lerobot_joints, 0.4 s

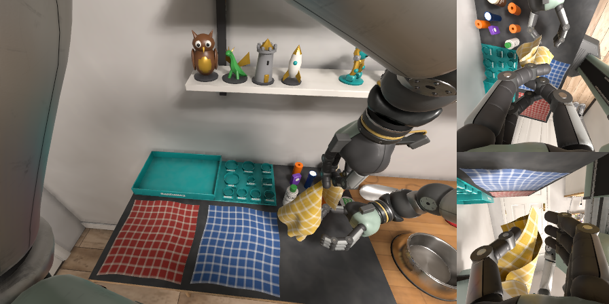R joints 87 49 -120 86 -31 72 -63, 445 -146 119, -47 84 -27, -87 -49 -1, 36, tips 0 -28 145, 23 26 147, 0 26 146, -23 26 146. L joints 152 -11 -120 98 -42 46 -139, 447 -108 330, 17 4 -98, -94 -29 -17, 0, tips 0 -5 140, 23 15 138, 0 -16 152, -23 15 139. Torso joints 789. Base. Camera 134 23 651, 69 22 -69, 31 -95 0
{"right_j1.pos": 86.8, "right_j2.pos": 49.3, "right_j3.pos": -119.6, "right_j4.pos": 86.3, "right_j5.pos": -31.3, "right_j6.pos": 71.7, "right_j7.pos": -62.9, "right_grip.pos": 28, "right_thumb_x.pos": 0.0, "right_thumb_y.pos": -27.6, "right_thumb_z.pos": 144.9, "right_index_x.pos": 23.0, "right_index_y.pos": 26.0, "right_index_z.pos": 146.6, "right_middle_x.pos": 0.0, "right_middle_y.pos": 25.9, "right_middle_z.pos": 146.4, "right_ring_x.pos": -23.0, "right_ring_y.pos": 26.3, "right_ring_z.pos": 146.5, "left_j1.pos": 151.8, "left_j2.pos": -11.2, "left_j3.pos": -120.5, "left_j4.pos": 98.0, "left_j5.pos": -42.5, "left_j6.pos": 45.6, "left_j7.pos": -139.2, "left_grip.pos": 0, "left_thumb_x.pos": 0.0, "left_thumb_y.pos": -5.5, "left_thumb_z.pos": 139.6, "left_index_x.pos": 23.0, "left_index_y.pos": 15.1, "left_index_z.pos": 138.1, "left_middle_x.pos": 0.0, "left_middle_y.pos": -15.9, "left_middle_z.pos": 152.1, "left_ring_x.pos": -23.0, "left_ring_y.pos": 15.5, "left_ring_z.pos": 138.5, "t1.pos": 789.4, "forward.pos": 0.0, "left.pos": 0.0, "turn_left.pos": 0.0}

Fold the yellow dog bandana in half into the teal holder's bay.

{"right_j1.pos": 84.2, "right_j2.pos": 48.5, "right_j3.pos": -117.0, "right_j4.pos": 88.9, "right_j5.pos": -30.4, "right_j6.pos": 68.2, "right_j7.pos": -61.0, "right_grip.pos": 28, "right_thumb_x.pos": 0.0, "right_thumb_y.pos": -28.0, "right_thumb_z.pos": 144.7, "right_index_x.pos": 23.0, "right_index_y.pos": 25.0, "right_index_z.pos": 146.2, "right_middle_x.pos": 0.0, "right_middle_y.pos": 25.0, "right_middle_z.pos": 146.0, "right_ring_x.pos": -23.0, "right_ring_y.pos": 25.4, "right_ring_z.pos": 146.1, "left_j1.pos": 151.8, "left_j2.pos": -11.3, "left_j3.pos": -120.4, "left_j4.pos": 98.0, "left_j5.pos": -42.5, "left_j6.pos": 45.6, "left_j7.pos": -139.2, "left_grip.pos": 0, "left_thumb_x.pos": 0.0, "left_thumb_y.pos": -20.9, "left_thumb_z.pos": 127.1, "left_index_x.pos": 23.0, "left_index_y.pos": 14.8, "left_index_z.pos": 138.1, "left_middle_x.pos": 0.0, "left_middle_y.pos": 18.2, "left_middle_z.pos": 135.8, "left_ring_x.pos": -23.0, "left_ring_y.pos": 15.7, "left_ring_z.pos": 138.1, "t1.pos": 789.4, "forward.pos": 0.0, "left.pos": 0.0, "turn_left.pos": 0.0}
